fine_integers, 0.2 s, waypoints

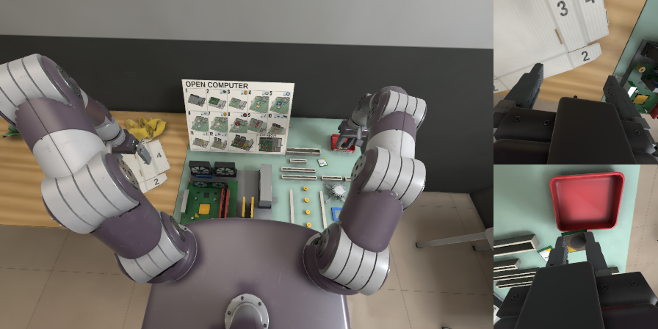R 539 -376 60, -1 1 -100, 1 -100 -1, 30. L 372 424 151, 0 0 -100, 0 -100 0, 94. Base. Camera 11 3 807, 48 3 -88, 5 -100 0
53874,-37569,6024,-31362,-94,79,2966,37182,42400,15142,-31380,0,-58,9400,0,0,0

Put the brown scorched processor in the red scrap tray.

53883,-37600,6017,-31370,-91,41,0,37062,42440,15174,-31420,2,19,9400,3559,-1041,-33
